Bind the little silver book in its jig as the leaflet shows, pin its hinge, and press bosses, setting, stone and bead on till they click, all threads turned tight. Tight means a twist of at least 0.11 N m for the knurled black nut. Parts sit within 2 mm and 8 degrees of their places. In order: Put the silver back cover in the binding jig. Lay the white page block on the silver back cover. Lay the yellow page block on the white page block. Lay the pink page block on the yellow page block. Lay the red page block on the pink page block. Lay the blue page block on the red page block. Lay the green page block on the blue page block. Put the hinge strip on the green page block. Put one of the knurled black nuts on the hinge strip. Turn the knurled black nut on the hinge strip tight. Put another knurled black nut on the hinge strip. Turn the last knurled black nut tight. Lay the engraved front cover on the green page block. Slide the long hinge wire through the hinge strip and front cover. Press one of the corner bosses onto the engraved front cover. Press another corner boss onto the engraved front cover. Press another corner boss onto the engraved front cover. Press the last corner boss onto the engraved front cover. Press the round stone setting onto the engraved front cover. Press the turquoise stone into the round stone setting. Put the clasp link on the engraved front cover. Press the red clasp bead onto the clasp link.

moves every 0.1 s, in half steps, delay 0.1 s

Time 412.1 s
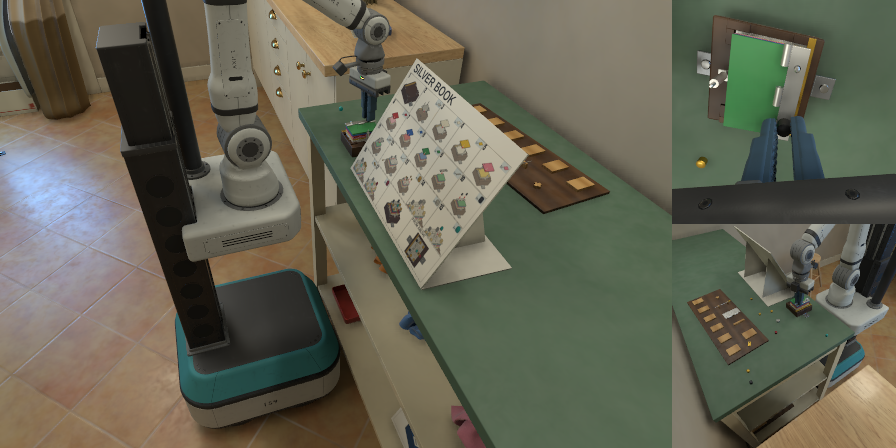C540 R519651537501600500443500582011e445546505

hold
hold
R498504502
R498500502500500502510
R498500502500500502509
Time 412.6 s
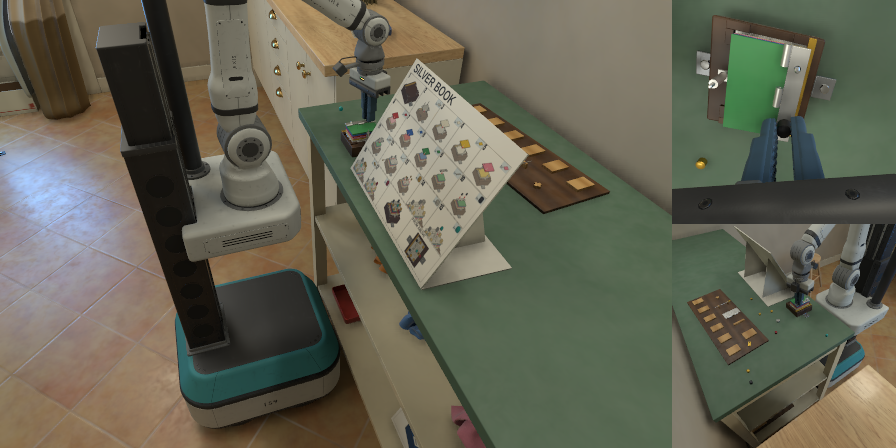C540 R519651537501600500443500582011e445547505

hold
R500500500502498500500
R500496498
R500482500
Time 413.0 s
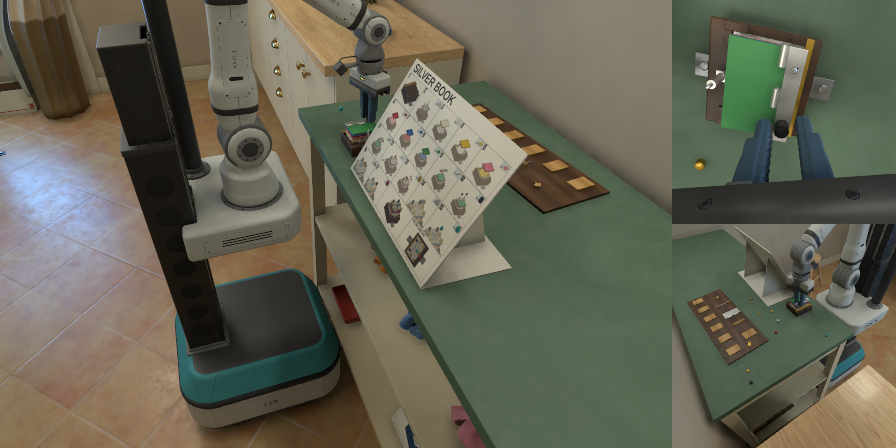C540 R519651537500600500443500582020e445547506

R506468506500494500500
R523466525500472500500
R542474548498446500505
R558486568498426500500
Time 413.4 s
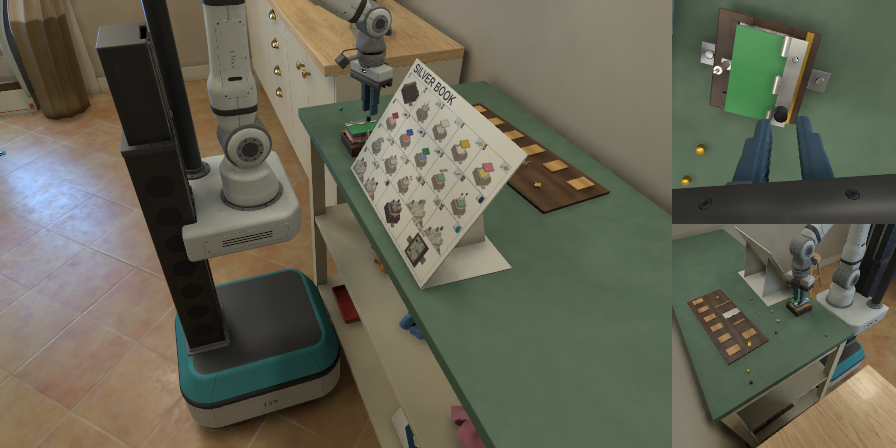C540 R521646539500600501436500577020e445547505

R567496576500414502508
R571502581500410502500
R575502583500408500500
R573498583500408500500
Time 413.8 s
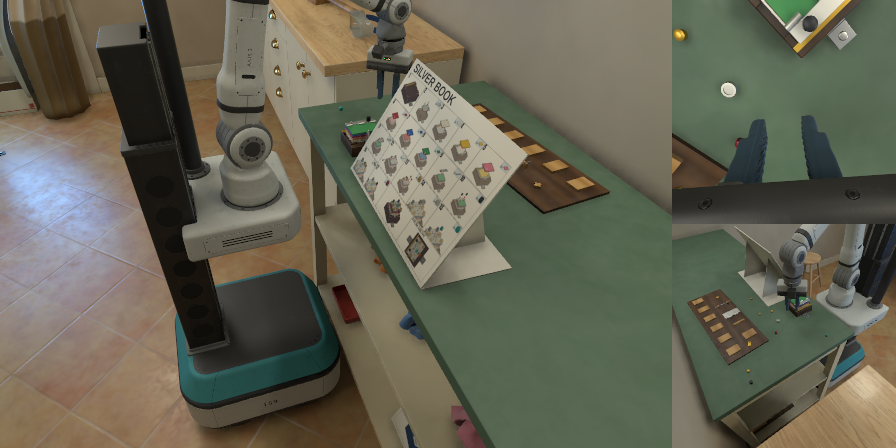C540 R534644554499600500404499528028e460548514

R573494581500410500500
R573490581500410500500
R571486581500410500503
R573486581500410500500
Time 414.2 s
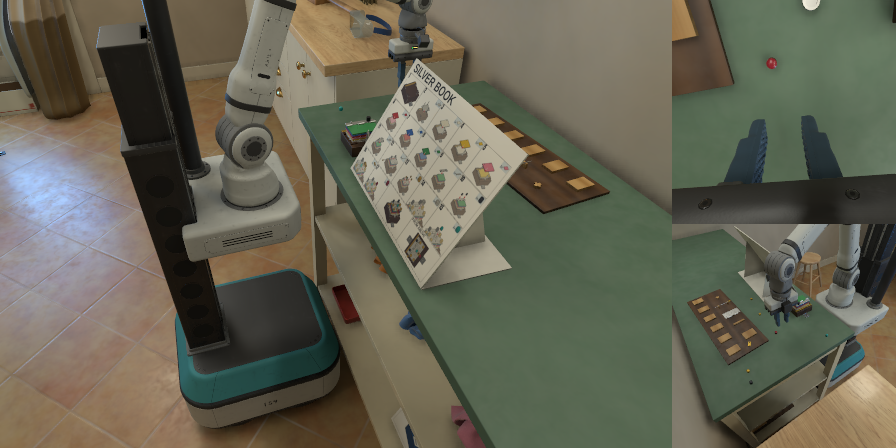C540 R550642572499600499407499462028e476554525

R573490579502410500500
R573500579502408500500
R569512577500406500500
R567526576500404500500
